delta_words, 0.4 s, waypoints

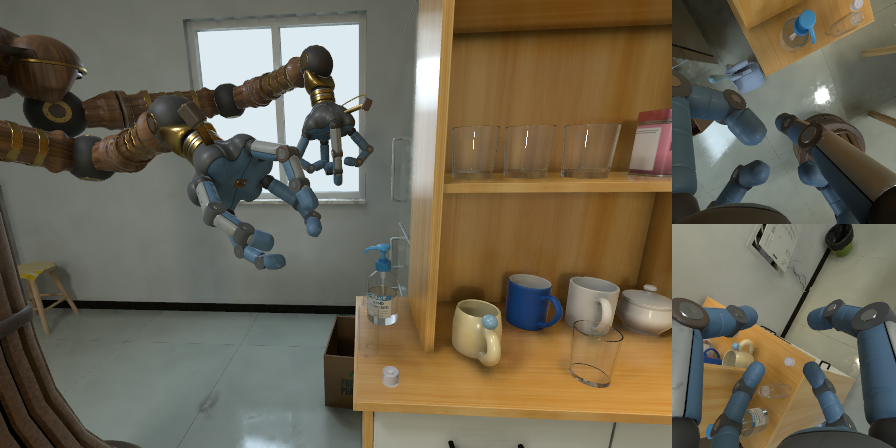R -64 105 405, 69 54 -49, -48 84 25, 78, tips 0 -51 179, 47 0 179, 0 47 179, -47 0 179. L 2 70 772, 17 96 -24, 25 -28 -93, 15, tips 0 0 179, 34 0 132, 0 -34 132, -34 0 132. Camera 372, 0 23 97, 100 2 0

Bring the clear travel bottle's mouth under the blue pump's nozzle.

R right 3 down 56 away 42 tipnear 17 ccw 18 tipright 8 open 1t500502500i503500501m500503501r497500501 L right 21 down 26 near 36 tipnear 5 ccw 7 tipright 3 open 1t500500500i500500500m500500501r500500500
